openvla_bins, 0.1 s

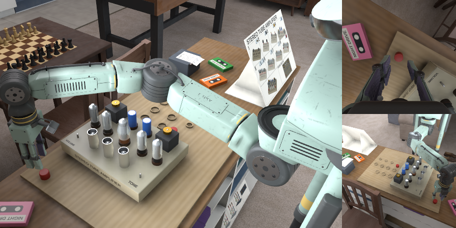R -389 126 921, -4 78 62, 12 -62 78, 40. Base. Camera 785, 4 -78 -62

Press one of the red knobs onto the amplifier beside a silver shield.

129 133 131 128 128 128 86 128 128 128
